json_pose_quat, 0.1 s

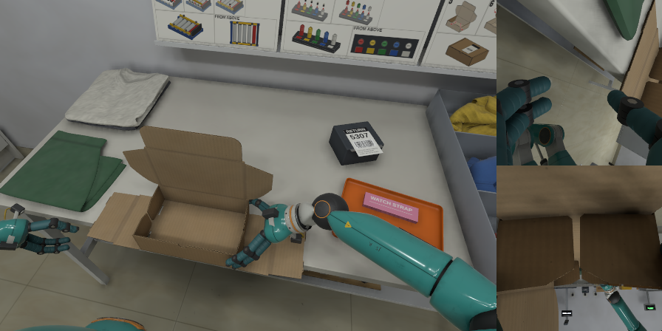R 445 -123 851, 0 78 -62, -100 -1 -1, 126, tips 0 -87 138, 12 81 141, -12 85 139. L 369 332 788, 38 -67 -64, 30 -57 77, 55, tips 0 37 146, 12 -36 147, -12 -35 147. Base. Camera 125 -212 1477, 64 14 -76, 20 -98 -1
{"right": {"position": [0.445, -0.123, 0.851], "rotation": [0.309, -0.642, 0.632, 0.305], "gripper": 0.126, "thumb": [0.000, -0.087, 0.138], "index": [0.012, 0.081, 0.141], "middle": [-0.012, 0.085, 0.139]}, "left": {"position": [0.369, 0.332, 0.788], "rotation": [0.410, 0.878, 0.222, 0.111], "gripper": 0.055, "thumb": [0.000, 0.037, 0.146], "index": [0.012, -0.036, 0.147], "middle": [-0.012, -0.035, 0.147]}, "base": [0.000, 0.000, 0.000]}

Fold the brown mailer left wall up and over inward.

{"right": {"position": [0.445, -0.122, 0.851], "thumb": [0.000, -0.083, 0.140], "index": [0.012, 0.077, 0.144], "middle": [-0.012, 0.084, 0.140]}, "left": {"position": [0.372, 0.312, 0.761], "rotation": [0.409, 0.877, 0.226, 0.113], "gripper": 0.056, "thumb": [0.000, 0.037, 0.145], "index": [0.012, -0.035, 0.147], "middle": [-0.012, -0.036, 0.147]}}
